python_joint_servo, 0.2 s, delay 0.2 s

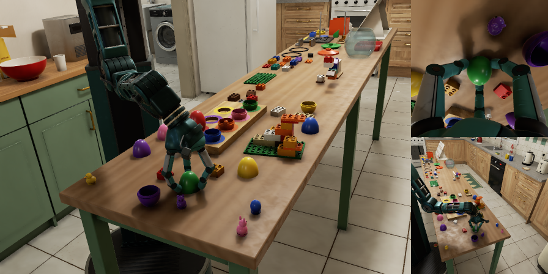R joints -26 16 86 24 -70 141, 464 234 20, 1 0 -100, -45 -89 0, 47, tips 0 -32 153, 27 16 153, -28 16 153. Torso joints 766. Base. Camera 1240 278 487, -91 1 -41, 4 100 -8
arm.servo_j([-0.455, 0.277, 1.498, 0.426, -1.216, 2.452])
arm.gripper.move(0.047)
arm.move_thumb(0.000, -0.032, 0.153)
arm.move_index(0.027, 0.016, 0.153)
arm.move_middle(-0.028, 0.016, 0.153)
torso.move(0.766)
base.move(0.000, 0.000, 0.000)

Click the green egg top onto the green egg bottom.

arm.servo_j([-0.456, 0.275, 1.509, 0.423, -1.224, 2.458])
arm.gripper.move(0.028)
arm.move_thumb(0.000, -0.010, 0.143)
arm.move_index(0.000, 0.000, 0.139)
arm.move_middle(-0.001, 0.001, 0.139)
